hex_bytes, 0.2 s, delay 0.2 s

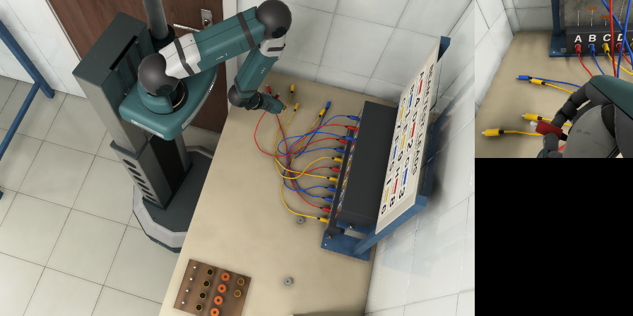R 133 1480 842, 16 74 65, 81 27 -51, 1, tips 18 35 105, 18 57 107, 6 45 63. Base. Camera 2420, 0 93 38, 100 1 0

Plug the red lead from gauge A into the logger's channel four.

8C192C67D78B8B9A49FFF800800800800800800800800800800800800
